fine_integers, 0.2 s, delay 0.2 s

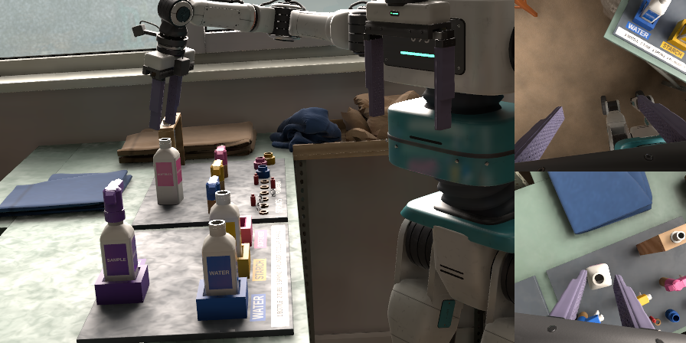R 361 -609 206, 10 -22 -97, -91 -41 0, 47. L 361 187 333, 0 0 -100, 0 -100 0, 128. Base. Camera 1236 1092 610, -53 -80 -27, -82 57 -6
36146,-60852,20615,25084,-16276,3139,4663,36092,18688,33308,31405,19,6,12800,0,0,0

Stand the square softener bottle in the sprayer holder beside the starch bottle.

36135,-60842,19511,25177,-16028,3318,4663,36106,18709,33296,31410,18,6,12800,-9,0,0
